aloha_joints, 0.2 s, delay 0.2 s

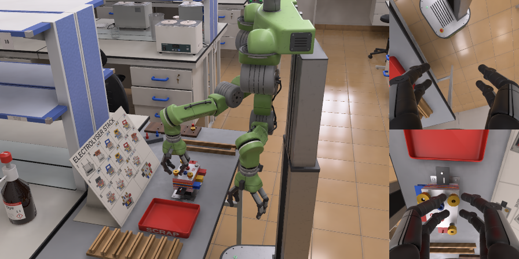R joints -45 -9 78 29 42 -125 97, 395 107 125, -1 -6 -100, 99 -14 0, 27, tips 18 -22 147, 18 21 147, -18 18 145, -18 -17 145. L joints 78 -64 53 120 54 -140 -58, 113 348 131, 0 0 -100, -83 56 0, 93, tips 18 54 147, 18 -54 147, -18 -55 146, -18 55 147. Torso joints 828. Base. Camera 180 1517 1076, 8 -88 -48, -100 -8 -4
[1.356, -1.109, 0.917, 2.093, 0.942, -2.444, -1.006, 0.73, 0.018, 0.054, 0.147, 0.018, -0.054, 0.147, -0.018, -0.055, 0.146, -0.018, 0.055, 0.147, -0.792, -0.162, 1.356, 0.512, 0.728, -2.188, 1.693, 0.21, 0.018, -0.022, 0.147, 0.018, 0.021, 0.147, -0.018, 0.018, 0.145, -0.018, -0.017, 0.145, 0.828, 0.000, 0.000, 0.000]

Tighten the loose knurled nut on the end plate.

[1.357, -1.109, 0.917, 2.093, 0.942, -2.444, -1.006, 0.74, 0.018, 0.054, 0.147, 0.018, -0.055, 0.147, -0.018, -0.055, 0.146, -0.018, 0.055, 0.146, -0.800, -0.161, 1.246, 0.679, 0.706, -2.201, 0.799, 0.21, 0.018, -0.021, 0.147, 0.018, 0.021, 0.147, -0.018, 0.020, 0.147, -0.018, -0.020, 0.146, 0.828, 0.000, 0.000, 0.000]
